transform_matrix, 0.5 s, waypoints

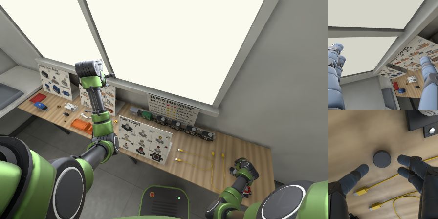R 353 -480 781, -2 0 -100, -88 48 2, 49, tips 0 -34 145, 12 32 146, -12 33 146. L 695 444 1285, 86 31 -41, -38 -14 -91, 126, tips 0 75 145, 12 -74 147, -12 -74 147. Base. Camera 106 8 1781, 59 6 -81, 11 -99 0
right matrix: -0.479 -0.878 -0.017 0.353 -0.878 0.479 0.003 -0.480 0.005 0.016 -1.000 0.781; gripper: 0.049; thumb: 0.000 -0.034 0.145; index: 0.012 0.032 0.146; middle: -0.012 0.033 0.146
left matrix: 0.344 -0.381 0.858 0.695 -0.939 -0.140 0.314 0.444 0.001 -0.914 -0.406 1.285; gripper: 0.126; thumb: 0.000 0.075 0.145; index: 0.012 -0.074 0.147; middle: -0.012 -0.074 0.147
base: 0.000 0.000 0.000

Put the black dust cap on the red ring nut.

right matrix: -0.479 -0.877 -0.016 0.357 -0.878 0.479 0.004 -0.483 0.004 0.016 -1.000 0.752; gripper: 0.048; thumb: 0.000 -0.033 0.145; middle: -0.012 0.032 0.146
left matrix: 0.344 -0.381 0.858 0.695 -0.939 -0.141 0.314 0.444 0.001 -0.914 -0.406 1.285
